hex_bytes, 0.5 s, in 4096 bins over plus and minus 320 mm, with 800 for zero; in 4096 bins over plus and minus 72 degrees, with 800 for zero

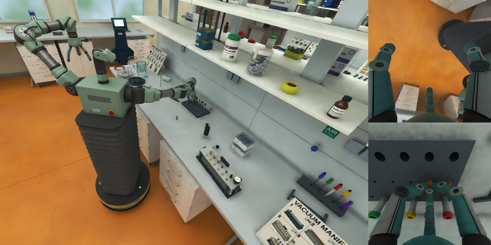R 185 952 1487, 16 98 10, -10 -9 99, 8, tips 0 -12 146, 10 7 146, -10 7 146. L -760 537 1313, 0 100 0, 100 0 -8, 142, tips 0 82 147, 71 -41 147, -71 -41 147. Base. Camera 1903, 7 64 76, 99 -11 0

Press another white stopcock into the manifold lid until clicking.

7F080679B800800800EC180085C7BC79C7BA7998697BE79A800800800800800800000800800800800800800800800800800800800
